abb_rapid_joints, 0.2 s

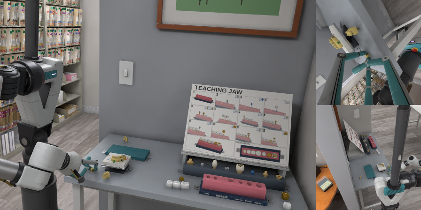R joints 80 85 -112 124 -46 35 -32, 358 -114 6, 4 81 -58, -88 -25 -41, 31, tips 0 -14 201, -35 -20 145, -10 6 200. Torso joints 273. Camera 881 -980 579, -28 92 -28, 95 31 6
MoveAbsJ [79.8,84.5,-111.7,123.9,-46.0,34.9,-31.6], vmax, fine, tool0;
g_MoveTo 31.2;
Set_thumb [0.0,-14.2,201.3];
Set_index [-34.6,-20.1,145.4];
Set_middle [-10.0,6.1,200.1];
Set_torso [273.1];

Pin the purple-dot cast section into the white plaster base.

MoveAbsJ [80.4,85.3,-111.2,124.2,-46.3,35.9,-31.0], vmax, fine, tool0;
g_MoveTo 16.3;
Set_thumb [0.0,-8.4,199.8];
Set_index [-34.4,-20.3,145.6];
Set_middle [-4.7,-0.3,197.5];
